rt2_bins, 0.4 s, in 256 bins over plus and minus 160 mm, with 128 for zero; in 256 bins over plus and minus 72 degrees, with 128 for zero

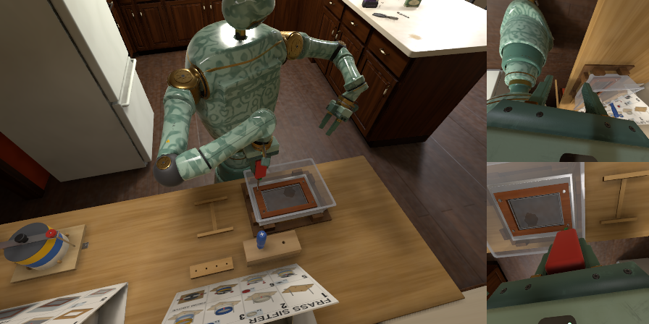R 355 -152 202, -1 -1 -100, -32 -95 1, 42. L 340 249 136, -2 -55 -83, 87 -42 26, 57. Base. Camera 721 -485 854, -50 36 -78, 61 79 -2

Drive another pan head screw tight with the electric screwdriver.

0 128 128 125 128 128 128 182 128 128 128 128 128 128 123 128 128 128
